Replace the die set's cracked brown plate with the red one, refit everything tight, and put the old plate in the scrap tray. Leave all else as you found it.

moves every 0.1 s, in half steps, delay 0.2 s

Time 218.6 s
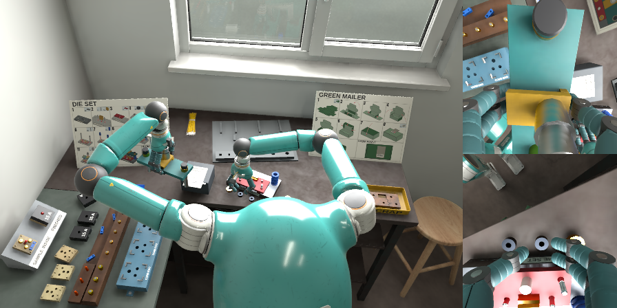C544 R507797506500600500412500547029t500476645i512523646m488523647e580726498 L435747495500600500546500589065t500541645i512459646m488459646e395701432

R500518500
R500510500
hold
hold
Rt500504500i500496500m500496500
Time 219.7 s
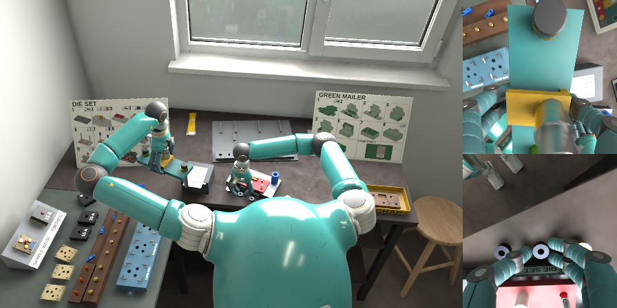C544 R506802506500600500412500547018t500483645i512518646m488517647e579728498 L435747495500600500546500589065t500541645i512459646m488459646e395701432

Rt500510496i500493497m500492497
R501500498i500493498m500492498
Ri500493498
Rm500493498
hold
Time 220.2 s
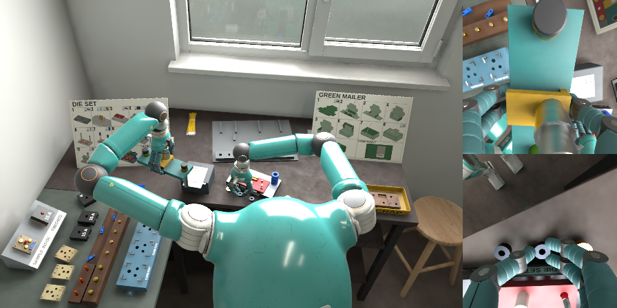C544 R506802506500600500412500547011t500486644i512515646m488514646e579728498 L435747495500600500546500589065t500541645i512459646m488459646e395701432

hold
R501486498e502486501
R502472501e504478502
R502450501e506470502
R501436503e506464502
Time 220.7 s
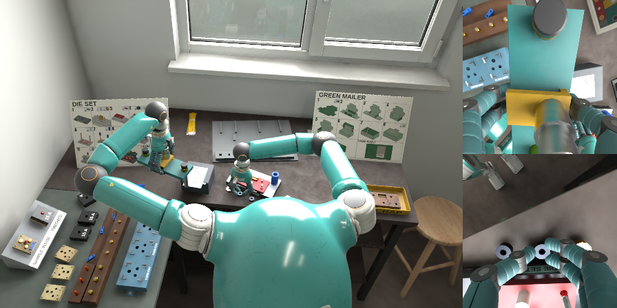C544 R506799506500600500412500547011t500486644i512514646m488514646e579726498 L435747495500600500546500589065t500541645i512459646m488459646e395701432

R501436513e504466502
R500448526e500472500
R502470542
R502484555
R503498549
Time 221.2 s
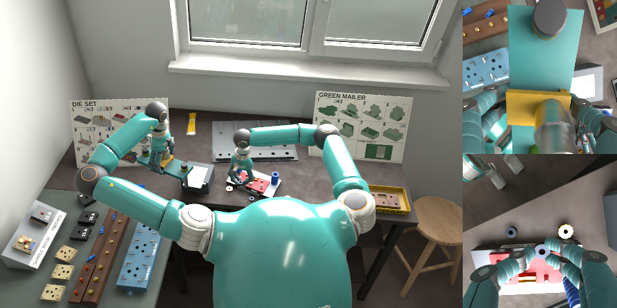C544 R506785511500600500412500547011t500486644i512514646m488514646e580718498 L435747495500600500546500589065t500541645i512459646m488459646e395701432

R503502534
R502504516500500500500
hold
hold
hold
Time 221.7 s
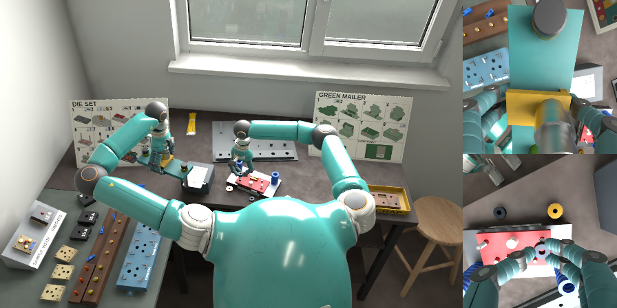C544 R507786519500600499412500547011t500486644i512514646m488514646e578719498 L435747495500600500546500589065t500541645i512459646m488459646e395701432

R501502498
R501506498501500503500
R501510498
R500510500
R499510497
R501510498
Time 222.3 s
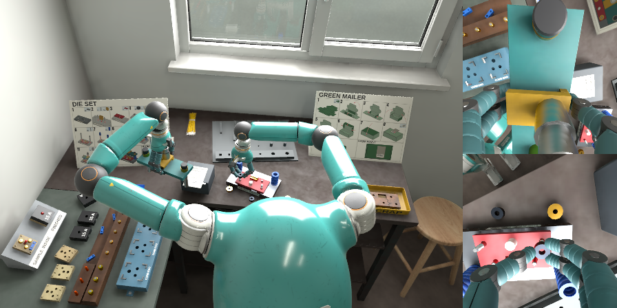C544 R507787519499600500412499547011t500486644i512514646m488514646e579721498 L435747495500600500546500589065t500541645i512459646m488459646e395701432

R501510498
R501510498
R501510498
R501510498
R500510500
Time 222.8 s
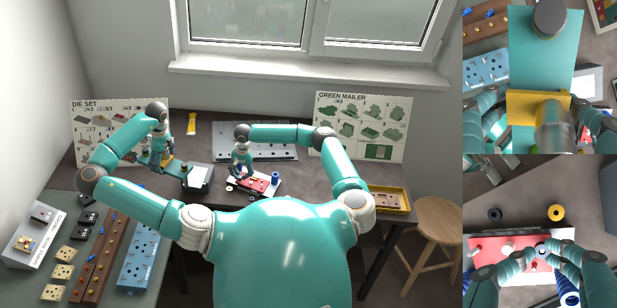C544 R507790519499600500412499547011t500486644i512514646m488514646e578722498 L435747495500600500546500589065t500541645i512459646m488459646e395701432

R502510501
R503510499
R501510498
R501506498
hold
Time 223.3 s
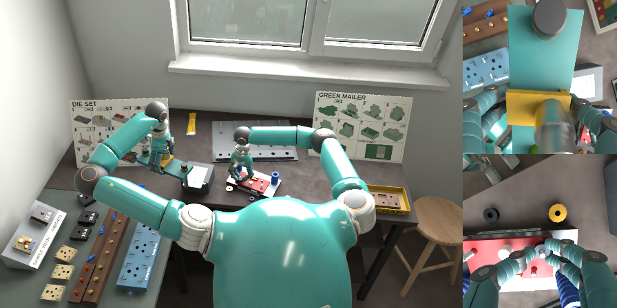C544 R507793519499600500412499547011t500486644i512514646m488514646e578724498 L435747495500600500546500589065t500541645i512459646m488459646e395701432

hold
R501500498499500502500t500504499i500496499m500496499
Rt500499500i500499500m500499500
R501498498t500499500i500502500m500502500
R503494499t500498500i500503500m500503500
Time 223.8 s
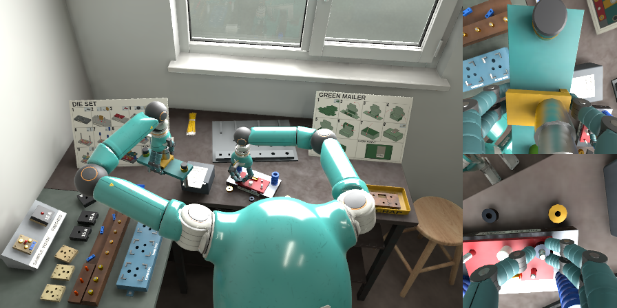C544 R507794519498600500412498547012t500485645i512515646m488514646e579724498 L435747495500600500546500589065t500541645i512459646m488459646e395701432

R503482499t500497500i500504500m500504500
R505466493t500494500i500506500m500506500e506474501
R515460476t500494500
R525462456
R539480434501500498500
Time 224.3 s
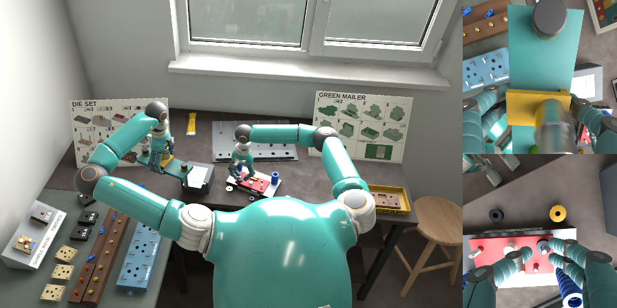C544 R508788517498600500412498547025t500479645i512521646m488521646e581720498 L434747495500600500546500589065t500541645i512459646m488459646e395701432

R547494422
R543520431
R529538452498500499500t500499500
R516544474
R506536492e500514500
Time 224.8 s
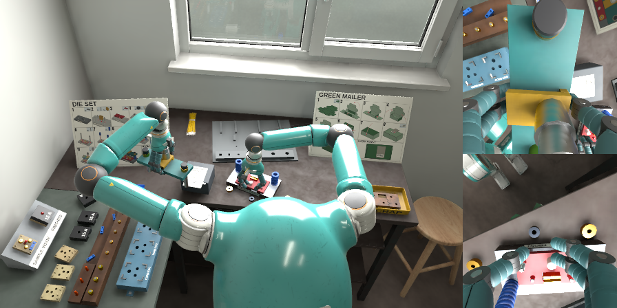C544 R518789500499600500412499547028t500477645i512522646m488522646e592720498 L435747495500600500546500589065t500541645i512459646m488459646e395701432

R502522496
hold
hold
hold
R500510500
R498518499
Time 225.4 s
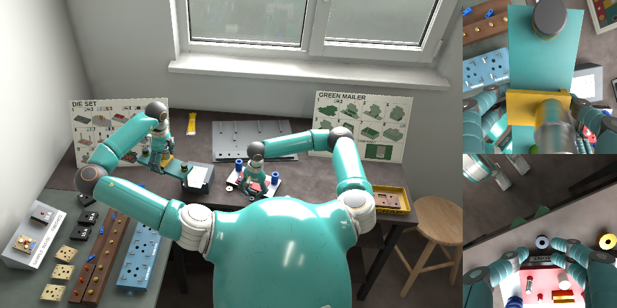C544 R518794499499600500412499547029t500476645i512522646m488522646e592722498 L435747495500600500546500589065t500541645i512459646m488459646e395701432

R498524499
R500526500
R500526500
R500518500500500500500
R501510498
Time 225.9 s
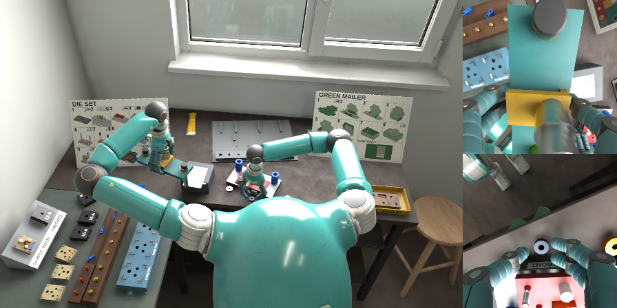C544 R518800499499600500412499547029t500476645i512522646m488522646e591726498 L435747495500600500546500589065t500541645i512459646m488459646e395701432

hold
Rt500500501
Rm500501501
Rt500503500i500497500m500497500
Rt500505500i500496500m500496500
Rm500495500
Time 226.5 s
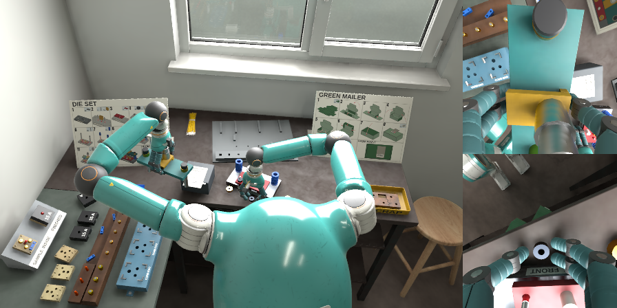C544 R518802499499600500412499547028t500477645i512522646m488522647e591727498 L435747495500600500546500589065t500541645i512459646m488459646e395701432

Rt500505500i500496500m500496500
Ri500496500m500496500
Rt500502500i500499500m500499500
Rt500506498i500497499m500496499
Rt500510497i500494498m500493498
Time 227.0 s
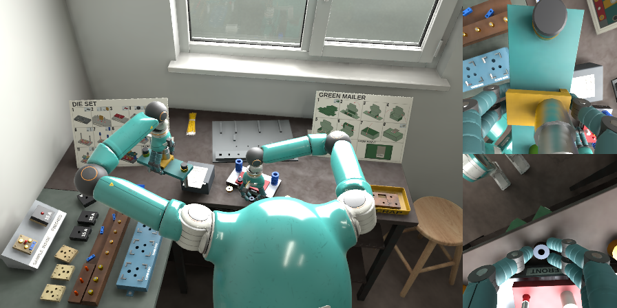C544 R518802499499600500412499547017t500483645i512516646m488517646e591727498 L435747495500600500546500589065t500541645i512459646m488459646e395701432

Rt500510496i500493498m500492497
Ri500493498m500492498
Ri500492498
hold
hold
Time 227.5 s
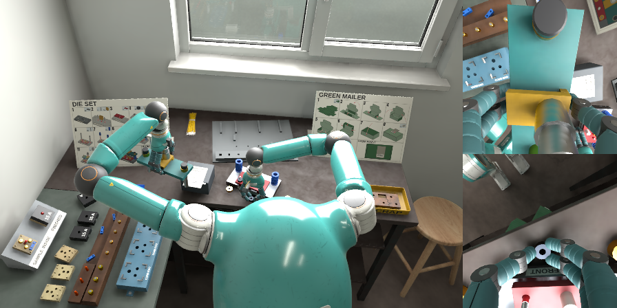C544 R518802499499600500412499547011t500486644i512515646m488514646e591727498 L435747495500600500546500589065t500541645i512459646m488459646e395701432

R502488501
R502472501
R500450500
R503436499
R510436507
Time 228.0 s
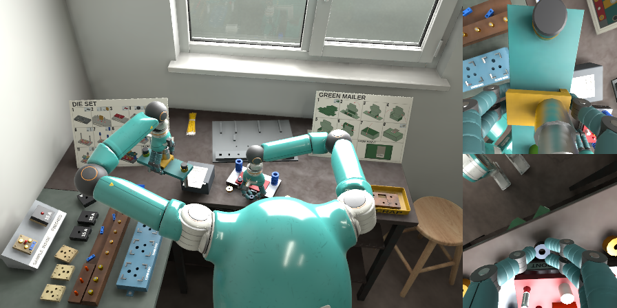C544 R518796499499600500412499547011t500486644i512514646m488514646e592724498 L435747495500600500546500589065t500541645i512459646m488459646e395701432

R522446516e520462498
R536468527
R544486534t500507498i500494498m500494498
R539498530
R528502521
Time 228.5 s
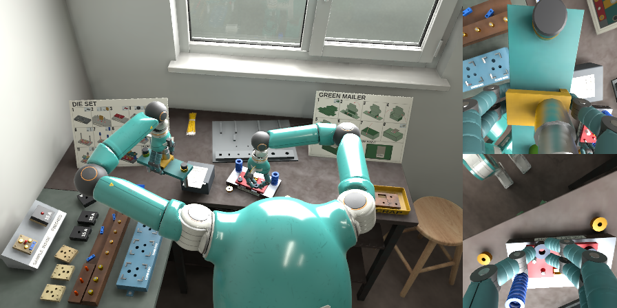C544 R525785505499600500411499547011t500486644i512514646m488514646e599717497 L435747495500600500546500589065t500541645i512459646m488459646e395701432

R513504510501500498500t500506498i500495498m500495498
R506502502t500505498i500496498m500496498
Rt500503499i500497499m500497499
Ri500498499m500498499
Rt500505498i500496499m500496499
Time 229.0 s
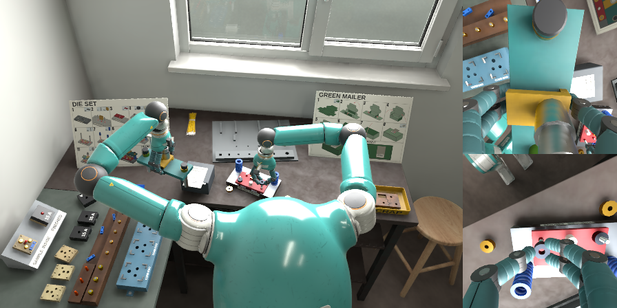C544 R529786508500600500411500546012t500485645i512515646m488514646e602717497 L434747495500600500546500589065t500541645i512459646m488459646e395701432

R500502500499500502500
R503508499497500503500t500506498i500495499m500495499
R503510499497500503500
R503510499
R501510498499500502500t500504499i500497499m500497499
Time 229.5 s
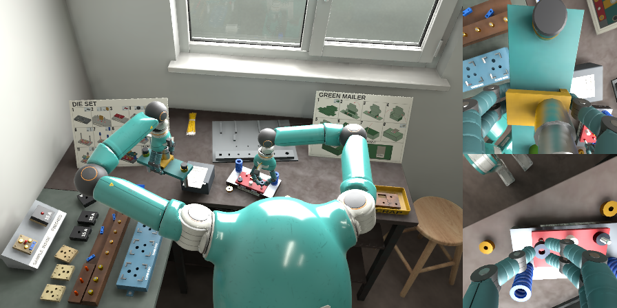C544 R529787508498600498411499547012t500486645i512515646m488514646e603718496 L435747495500600500546500589065t500541645i512459646m488459646e395701432

R501512498t500502499i500498499m500498499
R500510500
R500510500t500501499i500499499m500499499
R501510498t500501500m500499500
R501510498t500504499i500498499m500498499
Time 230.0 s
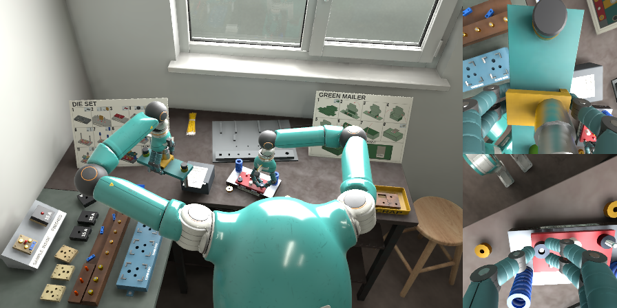C544 R529790508498600498412499547013t500485645i512515646m488514646e603720496 L435747495500600500546500589065t500541645i512459646m488459646e395701432

R501510498t500507497i500495498m500495498
R501510498t500509497i500494498m500494498
R501510498t500507497
R501508498t500507497i500494498m500494498
R501506498
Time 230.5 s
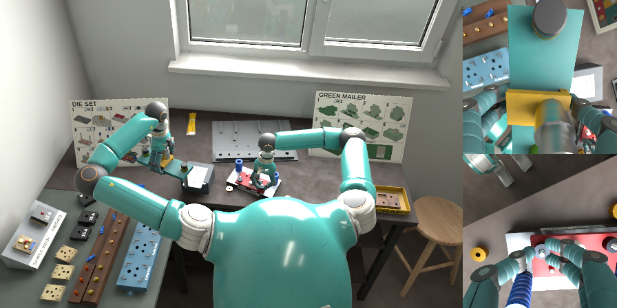C544 R529793508498600498412499547011t500486645i512515646m488514646e603722496 L435747495500600500546500589065t500541645i512459646m488459646e395701432

Rt500506498
hold
R503500499t500508497
Rt500506498i500495499m500496499
Rt500502500i500498500m500498500
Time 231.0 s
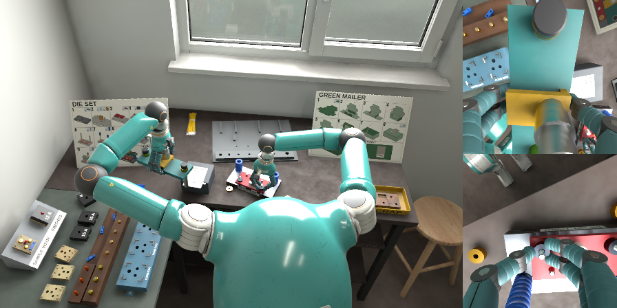C544 R529794508498600498411499547011t500486645i512514646m488514646e603722496 L435747495500600500546500589065t500541645i512459646m488459646e395701432

Rt500499500i500501500m500501500
Rt500498500i500502500m500502500
R500500500t500497500i500503500m500504500
Rt500496500i500504500m500505500
hold
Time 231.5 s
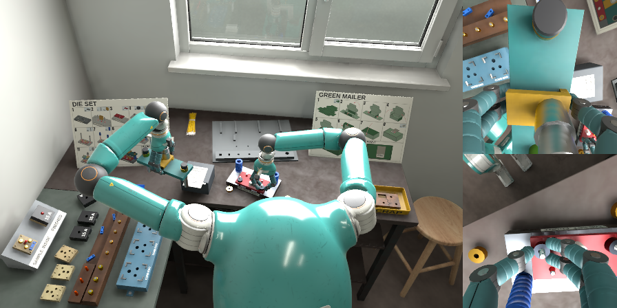C544 R529794508498600498412499547016t500483645i512517646m488515646e603722496 L435747495500600500546500589065t500541645i512459646m488459646e395701432

Ri500501499m500504500
hold
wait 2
R501498498m500499500
R501494498
R503484499t500499500i500501501m500500501
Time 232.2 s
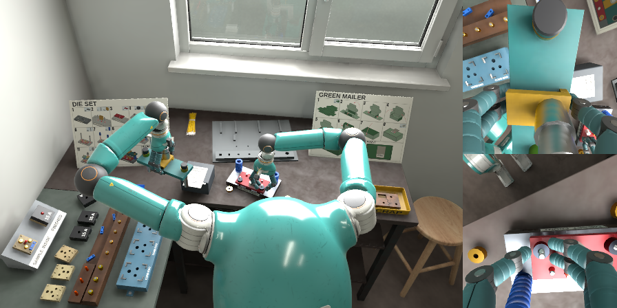C544 R529794508498600498411499547022t500480645i512519645m488520646e603722496 L435747495500600500546500589065t500541645i512459646m488459646e395701432

R502472501500504500500i500502501
R497458507500520500500t500498500m500501501
R492452514501542498500e488468502
R484462526501562498500e481474503
R478476536501576498500e472486505
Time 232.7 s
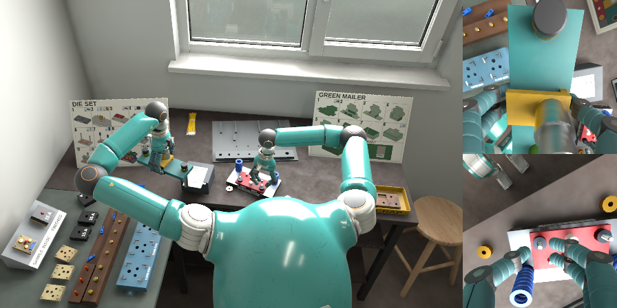C544 R528785509498600498420499560025t500478645i512520646m488521647e602717497 L435747495500600500546500589065t500541645i512459646m488459646e395701432

R476492542501582498500e467496505
R475496544501584498500e465498505
R474498545501586498500e459498504
R475500544501584498500
R474502545501584498500
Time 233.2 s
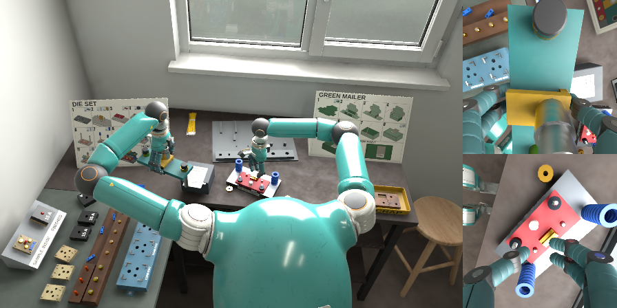C544 R521782520499600499482501598025t500478645i512520646m488521647e593716498 L435747495500600500546500589065t500541645i512459646m488459646e395701432

R477506544501582498500
R481512533501564498500
R489516521500542500500
R496514509502522501500
R499504502502506501500
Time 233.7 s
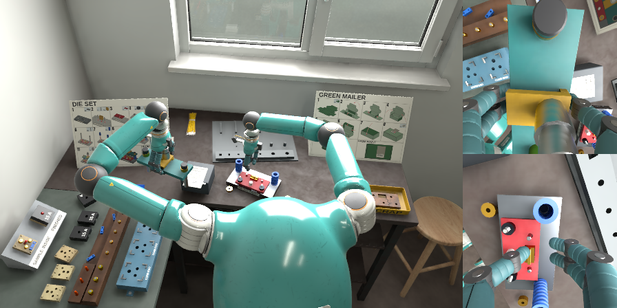C544 R516785530500600499544501590025t500478645i512520646m488521647e583718498 L434747495500600500546500589065t500541645i512459646m488459646e395701432

hold
hold
R502514501
R504526502
R503528499e498508499
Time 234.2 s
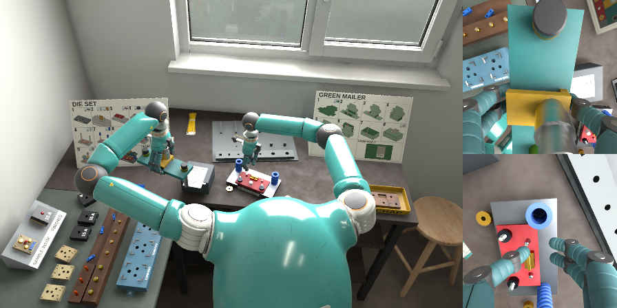C544 R516786531499600500546501589025t500478645i512520646m488521647e582719498 L435747495500600500546500589065t500541645i512459646m488459646e395701432

R501522498
R501520498
R501524498
R502532501
R504536502t500497502
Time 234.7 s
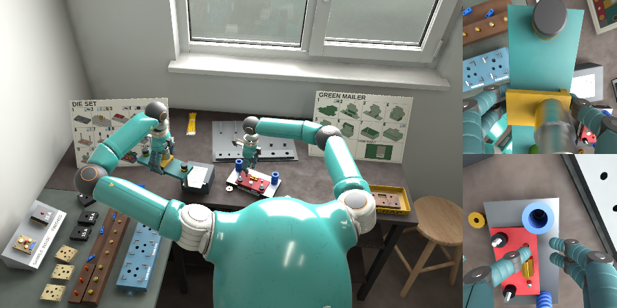C544 R515790531499600499546501589024t500480644i512520646m488521647e582721498 L435747495500600500546500589065t500541645i512459646m488459646e395701432

R506536502
Rt500494505
Rt500493505
Rt500492506
R508534501t500490506
R513538501
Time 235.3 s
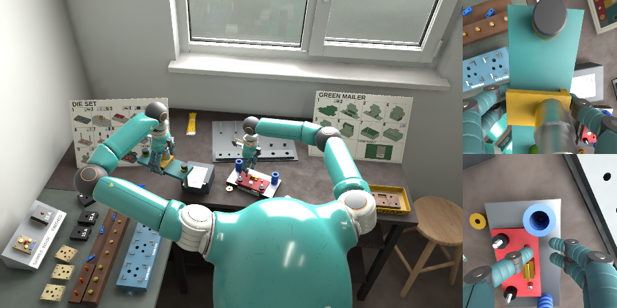C544 R515791531498600498546503589021t500483643i512520646m488521647e582722498 L435747494500600500546500589065t500541645i512459646m488459646e395701432

R516542498t500489505
R514542502t500488505
R510542507
R506542501t500488505
R503542493t500489504
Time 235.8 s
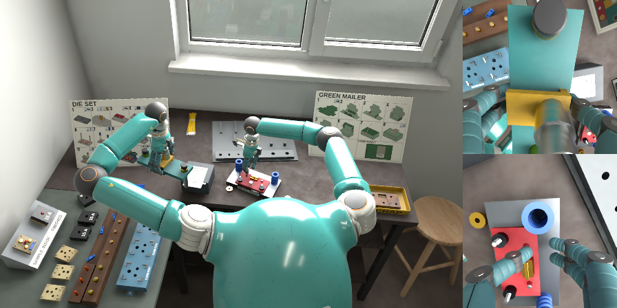C544 R516791532497600498546503589024t500479645i512520646m488521647e583722498 L435747494500600500546500589065t500541645i512459646m488459646e395701432

R498542490t500489504
R495538491t500488504
R498536488t500487504
R503536488
R507534494t500484505
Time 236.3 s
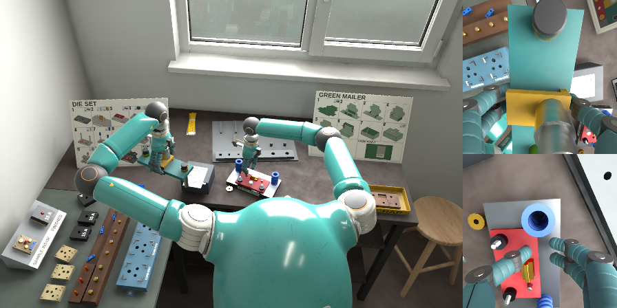C544 R515792531498600499546502589022t500481645i512520646m488521647e582722498 L435747495500600500546500589065t500541645i512459646m488459646e395701432

R509534499t500482505
R509534499
Rt500483505
hold
hold
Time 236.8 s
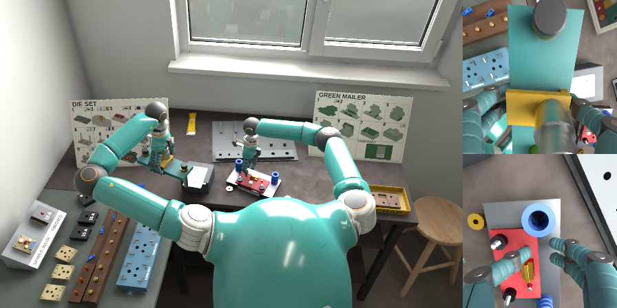C544 R515792531498600499546502589024t500480644i512520646m488521647e582722498 L435747495500600500546500589065t500541645i512459646m488459646e395701432

R510540498
R513544501
R511544500
R505544498
R503544493t500488504
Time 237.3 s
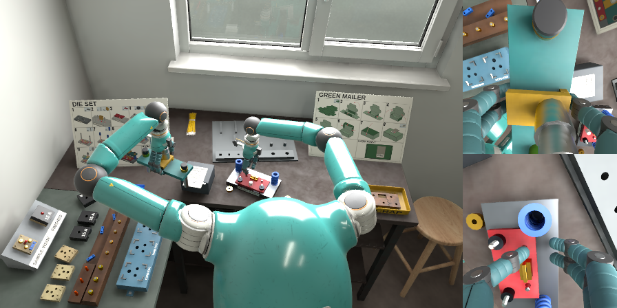C544 R516791532497600499546503589027t500477645i512520646m488521647e583722498 L435747494500600500546500589065t500541645i512459646m488459646e395701432

R500544489t500489504
R502544490t500489505
R505544493t500489505
hold
hold
